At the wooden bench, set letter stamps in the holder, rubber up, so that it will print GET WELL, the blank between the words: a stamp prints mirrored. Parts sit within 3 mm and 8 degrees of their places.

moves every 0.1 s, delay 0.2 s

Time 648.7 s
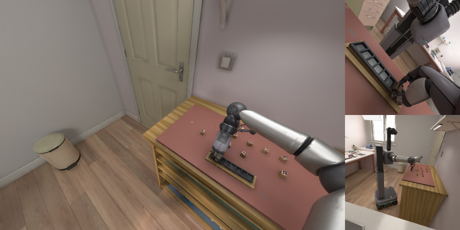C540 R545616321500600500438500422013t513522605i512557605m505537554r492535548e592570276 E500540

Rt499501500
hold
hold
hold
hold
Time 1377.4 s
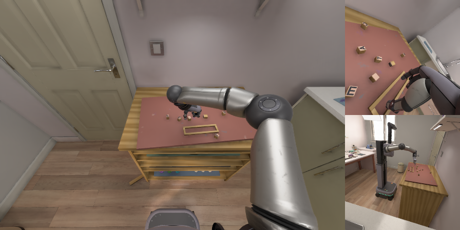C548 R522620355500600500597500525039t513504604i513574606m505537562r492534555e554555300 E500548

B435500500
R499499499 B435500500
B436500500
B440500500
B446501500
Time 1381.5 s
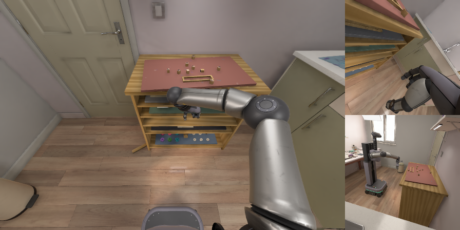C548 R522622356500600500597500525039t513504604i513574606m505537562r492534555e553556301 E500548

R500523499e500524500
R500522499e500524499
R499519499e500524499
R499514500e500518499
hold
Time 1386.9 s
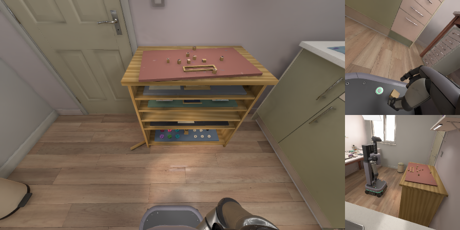C548 R530729226513596525588500453031t513509604i513569606m505537563r492534556e549641259 E500548

hold
hold
hold
hold
R501507502t500509500i500492500
R503514504t500513500i500489500
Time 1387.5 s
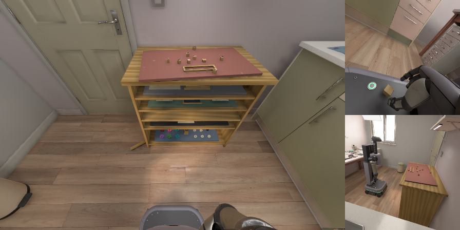C548 R529731222513596525588500453031t513509604i513569606m505537563r492534556e546643254 E500548

R504519504500499500500t500512500i500488500
R504520504t500510500i500494500
R503517503t500503500i500494500
R502512503t500503500i500495500
Ri500496499
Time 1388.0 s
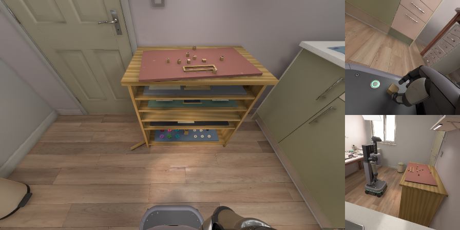C548 R531737223513596525589500454012t513523604i513558606m505537563r492534556e544644253 E500548

R501503501t501507499i501492498m500500498r500500498
Rt501511497i501489496m500500497
Rt501511497i501489497r500500497
Rt501511497m500500497
Rt501511497r500500498
Rm500500497r500500498
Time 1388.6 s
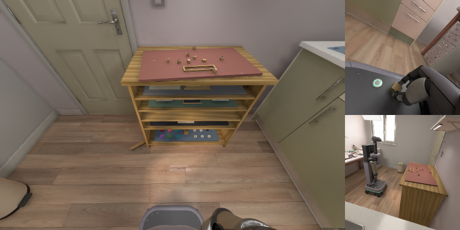C548 R531740224513596525589500454007t513525604i513553605m505537560r492534553e542644251 E500548

Rt501510497r500500498
Rt500509498i501492498m500500497r500500498
Rt500508498r500500498
R500498500t500507498i501493498m500500498r500500498
R500494500t500506498i501494498m500500498r500501498
R499488499i501495499
R499482498t501505499m500501500
R499477498t501509498i501492498
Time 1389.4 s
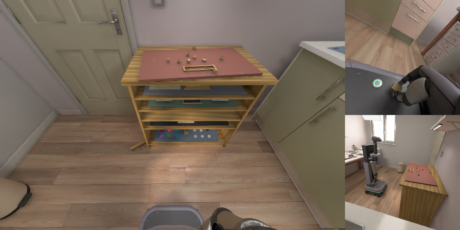C548 R531739224513596525589500454008t512524604i513553605m505537555r492535549e543644252 E500548

R498474498t501510498i501490497m500500499
R498473497r500501499
R498474497t501508498i502491497m500500499
R499477497t500506498i501493498e511496505
R499481498t501505499i501495499m500500501r500500501
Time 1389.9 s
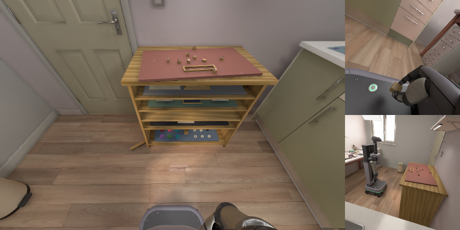C548 R530730223513596525589500454008t512525604i513553605m506537554r492536548e547642256 E500548

R499487499t500504499m500499502r500499502
Rt501506499i501494499
hold
Rt500505499i500495499m500500501
Rt500504499i500496499m500500502r500500501
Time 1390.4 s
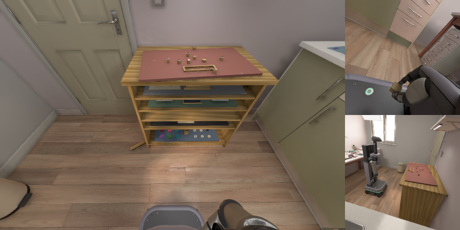C548 R530723222513596525589500454008t512524604i513553606m506537555r492535549e550641258 E500548

Rt500503499i500497499r500499502
R500499501t500502499m500500503
R500496509i500498499r500499502
R502493519m500500503r500500502
R504488534t501506499i501495499m500500501
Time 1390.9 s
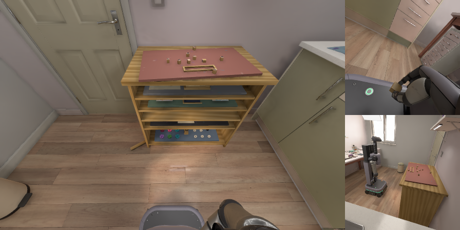C548 R530722222513596525589500454008t512524604i513553606m506536557r492534551e550641258 E500548

R505484546t501510498i501490497m500500499r500500499
R507479558t501512497i502488496m500500497r500500498
R507476566t501511497
R508474571t501510497i502490497m500500497r500500498e523469535
R508474574t501509498r500500498e523467532
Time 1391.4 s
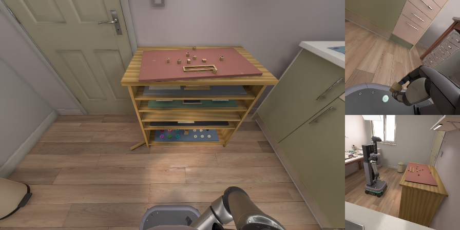C548 R532716239513596525589500454007t512525604i513553605m506536557r492534551e555636267 E500548

R509474574m500500498
R508474572m500501498r500501498
R507476566i501492498
R506478559t501508498
R505483547i500493498r500501499
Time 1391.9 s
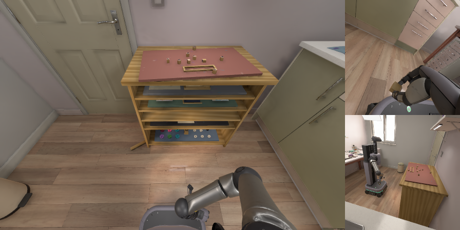C548 R536706269513596524589500454008t512525604i513553605m506537554r492535548e564622281 E500548

R504487534t501506498i500494498r500501500
R502492519t501505499i500495499m500500501r500500501
R501496509t501504499i501496499m500500502r500499502
Rt501506499i501494499
hold
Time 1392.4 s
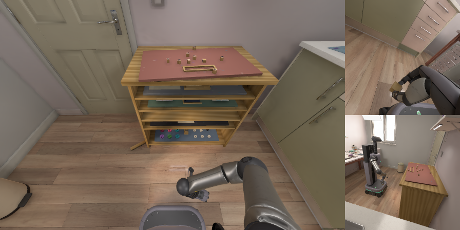C548 R538700286513596524589500454008t513525604i513553605m506537554r492536548e567614287 E500548

Rt500506499
Rt500504499i500495499m500500501
Rt500503499i500496499m500499502r500500501
R498499501499502500500t500502499i500497499r500500502
R496498503498507501500m500500503r500499503
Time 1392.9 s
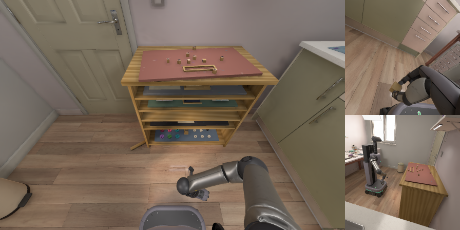C548 R538700286513596525589500454008t513525605i513554606m506537556r492535549e567613287 E500548

R494496506496513502500i500498499
R492493510494519504500t500504499i500496499
R488490514492526506500t500508498i501492498
R485487519491532509500t501511497i502489497m500500498r500501498
R481482523490538511500t501512497i502488497r500500498e505489504
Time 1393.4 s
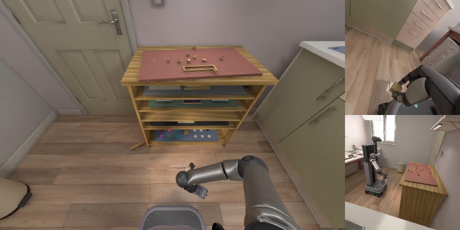C548 R536698288513598518580500440009t512524604i513554605m506537559r492534552e567613287 E500548

R478476530490545515500i502490497m500500497r500500498e509485504
R476468537491552519500t501510498r500500498e514483502
R473457547494561524500t501508498i501492497m500500498r500500498e523481496
R471440559498571529500t501506498i500494498m500500498r500501498
R473420572505579533500t501505499i500496499m500500499r500501499
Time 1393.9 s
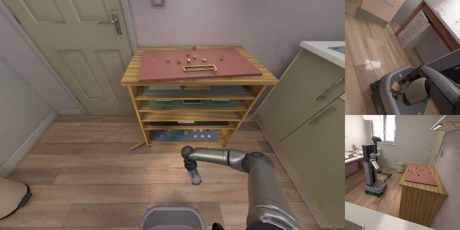C548 R528689299498600500530500405007t512525604i513553605m506537556r492534550e571608288 E500548

R480404577511579532500m499500501r500501501e549475466
R488396573516572528500t501508498i501493498e546475462
R496396562517560522500i501492498m499500500r499500500e538475465
R501403549517548516500t501507498i501493498m500500499r500500499e528476472
R503414537515536511500t501506499e520477480
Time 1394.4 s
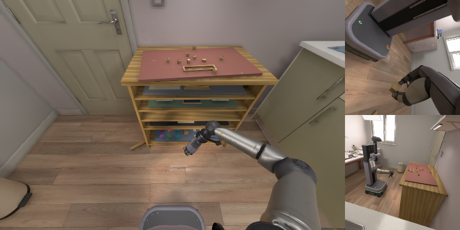C548 R517654330470589533429502429008t513525604i513553605m505537555r492535549e587598279 E500548

R504428527513527507500e514482485
R504442519510519505500t500506499m500500501r500500501e509484491
R504457513508513503500i501494499e506488494
R503471508505508502500t500505499i501495499
Ri500496499m500500501
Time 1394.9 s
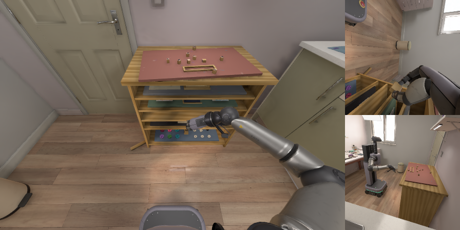C548 R520622345480577561405500469008t513525605i513553605m505537555r492535549e596589270 E500548

R500494501501502501500t500503499i500496499m500500502r500499501
R499498500i500497499r500499502
Rt500502499m500500503r500499503
hold
Rt501504499i501495499m500500502
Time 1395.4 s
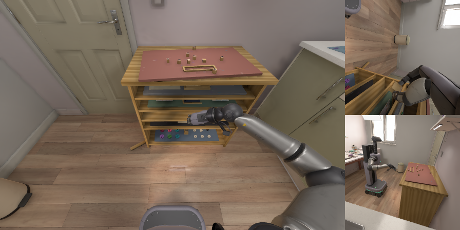C548 R521616346482574565403499474008t512524604i513554606m505537557r492534551e597587269 E500548

Rt501509498i501492498m500500499r500500499
Rt501512497i502489497m500500498r500500498
R499500499
Rt501510497m500500497r500500498
Rt501508498i501491498r500500498
Rt501507498i501493498
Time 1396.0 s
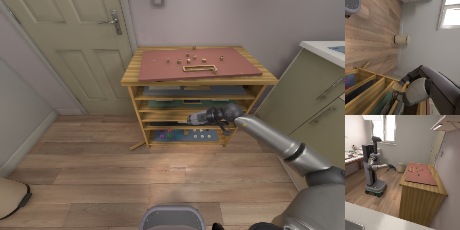C548 R520616346482574565403499474007t512525604i513553605m505537557r492534550e597587269 E500548

Rt500506499m500501499r500501499
Rt500505499i500495498
Rt500504499i500496499m500500501r500501501
R499498499i500497499m500499502r500500502
R499495499t501506499i501495499e500495500
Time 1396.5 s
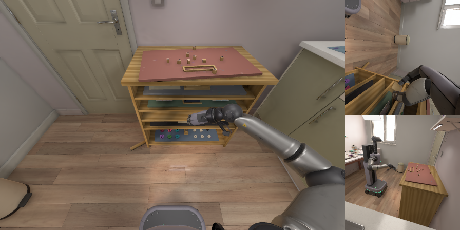C548 R520617346482574565403499474008t512524604i513553605m505538554r492535549e597587269 E500548

R499489499e500490500
R499483500t501507498i501493498e500483500
R499477500t501506498i501494498r500500499e500478500
R500471500t500504499i500495499e500474500
R500468499t500505499i500494499e500472500
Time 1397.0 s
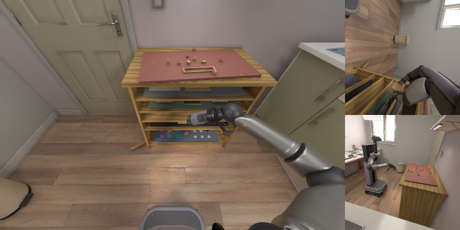C548 R520616346482574565403499474007t513525604i513553605m505536556r492535550e597588269 E500548

R499468499t500508498i501491498e500471500
R499469499t501509498i502490497m500501499r500501499e500471500
R499470500t501508498i502492498m500501498e500471500
R499471500t501507498i501493498e500471500
R499470500t500505499i500495499e500471500
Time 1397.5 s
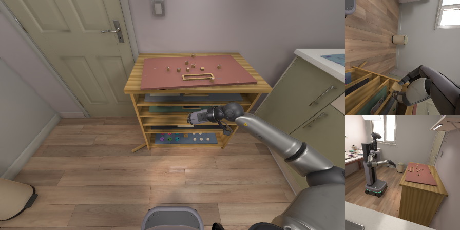C548 R520615346483574565403499474008t512525604i513553605m505537556r492535549e597588269 E500548

R499472500i500496499m500500501r500499501e500472500
R499472499m500500502e500472500
R499472499t501504499r500499502e500473500
R499473499i500496499m500499502e500473500
R499473500t501503499i500497499m500499502r500500502e500474500
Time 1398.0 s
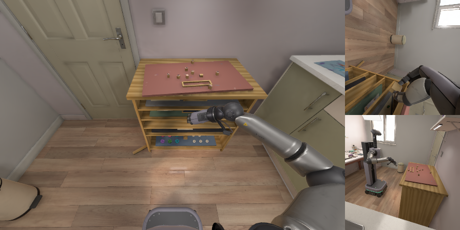C548 R520615346482574565403499474008t512525604i513553606m506537556r492535549e597587269 E500548

R499474500m500500502e500474500
R499474500m500500502r500500502e500474500
R499473499t500505499i501495499e500474500
R499474499t500507499i501493498r500499500e500475500
R499475499t500509498i501490497m500500498r500500498e500476500
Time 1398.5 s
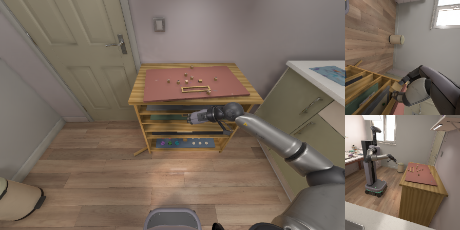C548 R520615346482574565403499474008t513524604i513554606m506537558r492535552e597587269 E500548

R499477500e500477500
R499477500t500508498i501492498m500500497r500500498e500477500
R499478500t501507498i501494498r500500498e500477500
R499481500t501506499m500501498r500501498e500478499
R499487499t501505499i501495499m500501499r500501499e500483499
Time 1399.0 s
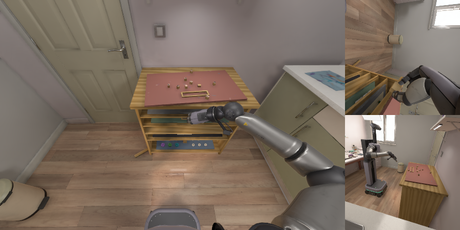C548 R520615346482574565403499474007t512525604i513553605m506537556r492535550e597587269 E500548

Rt501506499i501494499
Rt501507498i501493498
Rt500506499i500494499
Rt500504499i500495499m500500501r500500501
Ri501496499m500500502
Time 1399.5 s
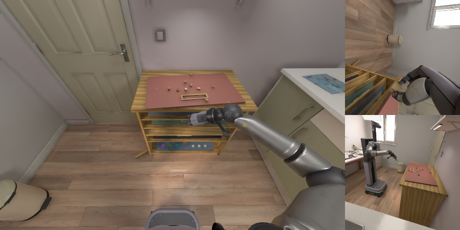C548 R520617346482574565403499474008t513525604i513553605m506537555r492535549e597587269 E500548

Rt500503499i501497499r500499502
Rt500502499m500499503r500499502
Rr500499502 B503499500
Rt500503499m500500502r500500502 B510495500
Rt501508498i501493498r500500501 B520491500
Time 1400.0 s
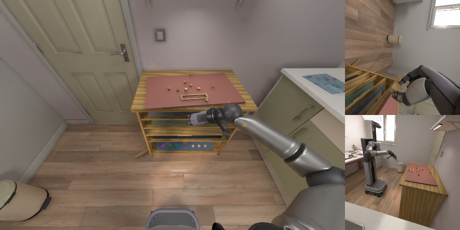C548 R520617346482574565403499474009t512524604i513554606m506537557r492535551e597587269 E500548

R501501503t501511497i501490497m500500498r500501498 B529486500
Rt501512497i501488497 B537483500
B544479500
Rm500500497r500500498 B550477500
Rt501509498i502491497 B554475501
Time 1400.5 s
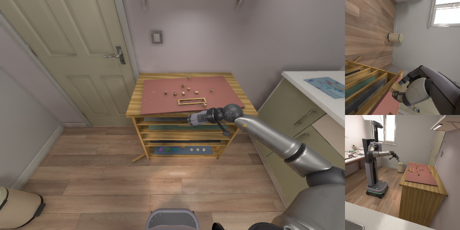C548 R521616346483574565403499474007t512525604i513553606m506537557r492535550e596587267 E500548

Rt501507499i501494498r500501498 B557473501
Rt501505499i501495498m500501499 B560472500
Rt500504499i500497499m500500501r500500501 B561471500
Rt500503499m500500502r500499502 B560472500
Rm499500503r500499503 B557473500
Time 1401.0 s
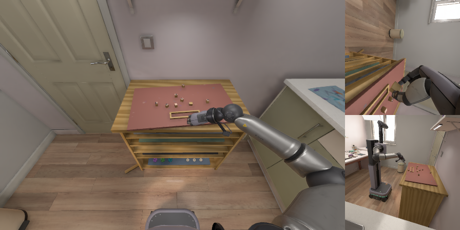C548 R520617346482574565403499474008t513525605i513553605m506537554r492536548e595587266 E500548

Rt501505499i501496499r500499502 B554475500
Rt501507499i501494499 B549477500
Rt501508498i501492498m500500499r500500499 B543480500
Rr500501498 B536483501
Rt500505499i500494499 B528487501
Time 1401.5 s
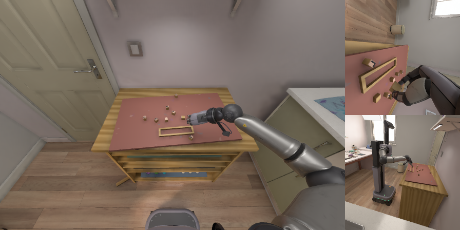C548 R520617346482574564403499474008t513525604i513554606m505537557r492535551e595587266 E500548

Rt500504499i501495499 B519491500
Rt500503499i501496499m500500501r500499501 B509495499
Rm500500502r500499502
Rt500503499i500497499m500500503r500499503
Ri500498499
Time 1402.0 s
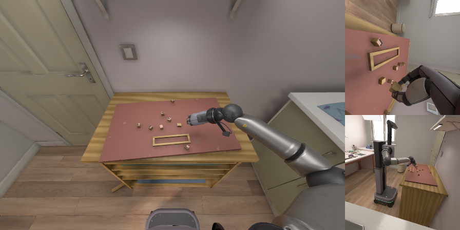C548 R520617345482574564403499474008t512524604i513553606m505537556r492535550e596586268 E500548

Rt500504499i500496499m500500502
Rt501506499i501493499m500500501
Rt501510498i501490497m500500498r500500498
Ri502489497
Rt500508498i501492497
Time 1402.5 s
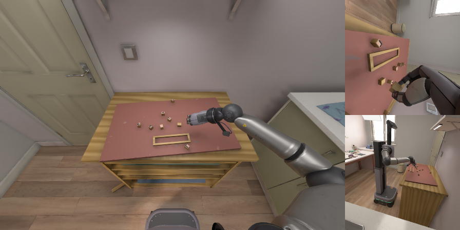C548 R520617346482574565403499474008t513525604i513553606m505537559r492534552e597587269 E500548

Rt501506498i501495498m500500497r500501498
Rt500505499i500496499m500500498
Rt500504499i500496499m500501500r500501500
Rt501507498i501493498m500500501r500500501
Rt501508498i501492498
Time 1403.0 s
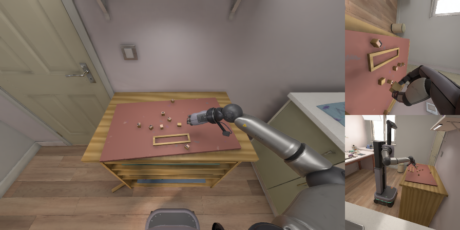C548 R520617346482574565403499474008t512525604i513553605m505537555r492535549e597587269 E500548

R499501500t501507498i501493498m500500499r500500499
R499504502t501508498i501492498
R499509504
R499514506
R499519507
R499522509
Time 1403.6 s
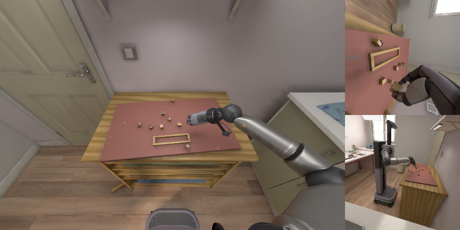C548 R520618347483574565403499474008t513525604i513553605m505537555r492535549e596587270 E500548

R499524510t500507498i501493498
R499524510t500506499
R498523510
R499522509
R499519508500501499500i501494499m500500501r500500501
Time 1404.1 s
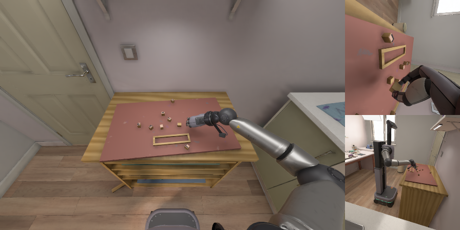C548 R520627351482574565403499474008t512525604i513553605m505537555r492535549e594590272 E500548

R499514506t501506499i501495499
R499510504t500505499i500496499m500500502
R499509501t500504499i500496499r500499502
R499507499t500503499i500497499m500500502
R500505496t500502499m500500502r500499502
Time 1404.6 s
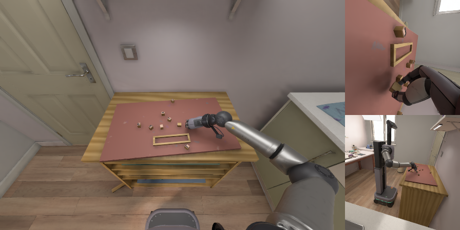C548 R520635354483575565403500475008t512525605i513553606m505537556r492535549e592593274 E500548

R501504494m500500503r500500502
R501504492r500500502
R501503494t501507499i501494499m500500501r500500501
R500502496t501511497i501490497m500500498r500500498
Rt502512497i502489497
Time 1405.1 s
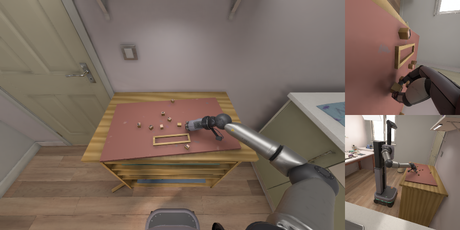C548 R521637353483574565403500475009t512524604i513553605m506537559r492534552e593594273 E500548

Rt501509498i501491498m500500497
Rt501507498i501493498r500500498
Rt501505499i501494499m500500498r500501498
Rt501504499i501496499r500501499
Rt500502500i500499500m500500501r500500501
Rt500499500i500501500m500500501
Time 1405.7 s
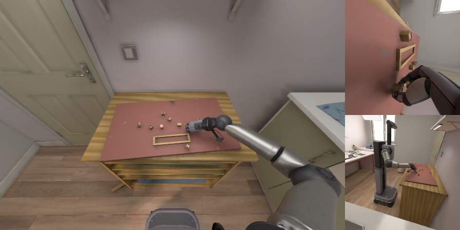C548 R521638352483574565403500475008t512525604i513553606m506537556r492535549e593594272 E500548

Rt500498500i500502500
R499499500t500497500i500503500
R499495500t500496500i500504500
R499490500t501489500i500512500m500500502r500499502
R499484500499500500500t501482500i500519499r500499504
R499480500497500499500t501485500i500516499m500500505
R498479501491500498500r500500503
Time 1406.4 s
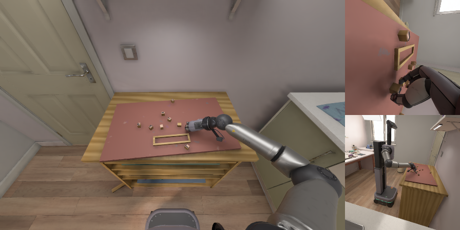C548 R521636352483575565403500475021t512517605i513562606m506537557r492534551e593593272 E500548

R498480503485500496500e490494517
R498486504479500494500
R498491505475500493500
R497495506472500492500
R497496506470500492500i500499500
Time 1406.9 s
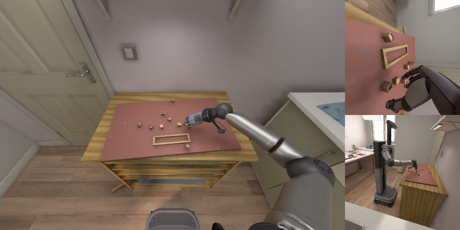C548 R521629352487586550403500475040t513504605i513575605m506537562r492534555e591591277 E500548

R497497505471500492500
R497497505474500493500
R498498503479500494500
R498499502484500496500
R498499501491500497500
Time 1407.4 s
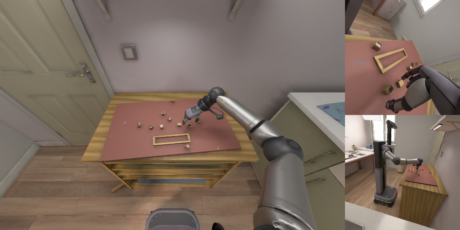C548 R521629354497599511403500475039t513504605i513574605m506537562r492534555e578587291 E500548

hold
hold
hold
R499499499500500500500
hold
R499496499
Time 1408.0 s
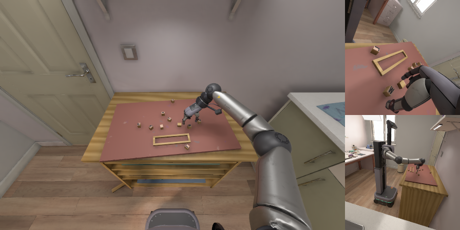C548 R520629354500600500403500475039t513504605i513574605m506537562r492534555e572586295 E500548

R499489499
R499481499
R499473499
R499471499
R499473499
R499480499
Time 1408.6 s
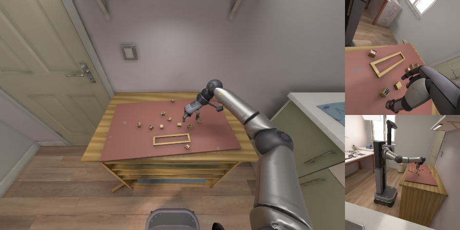C548 R520622354500600500403500475039t513504605i513574605m506537562r492534555e572584296 E500548

hold
hold
hold
hold
hold
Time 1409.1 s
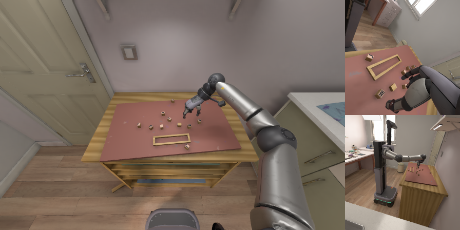C548 R521616354500600500403500475039t513504605i513574605m506537562r492534555e572580296 E500548

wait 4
B498501504
B490502515
R498498498 B480504530
B470505545
B462507556
B456507564
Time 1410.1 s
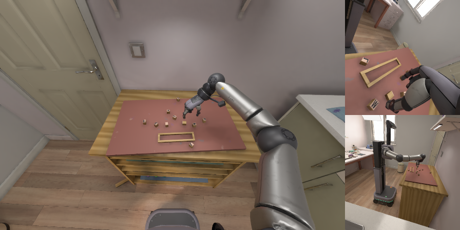C548 R520616353500600500403500475039t513504605i513574605m506537562r492534555e574580295 E500548

B454507568
B455507568
B459507563
B464506555
B471505544
